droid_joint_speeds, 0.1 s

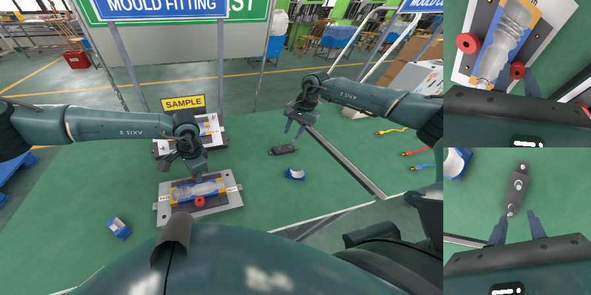R joints 86 63 -91 81 -91 84 77, 501 -422 95, 1 0 -100, 86 51 1, 39. L joints 94 13 -107 99 -88 73 -167, 404 -3 69, 0 0 -100, 94 33 -1, 27. Torso joints 418. Base. Head -14 46. Camera 108 -19 498, 68 -17 -72, -24 -97 0

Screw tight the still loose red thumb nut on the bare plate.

[0.00, 0.00, 0.00, 0.00, 0.00, 0.00, 0.00, 0.65, 0.00, 0.00, 0.00, 0.00, 0.00, 0.00, -0.05, 0.81, 0.000, 0.000, 0.000, 0.00, 0.00, 0.00]
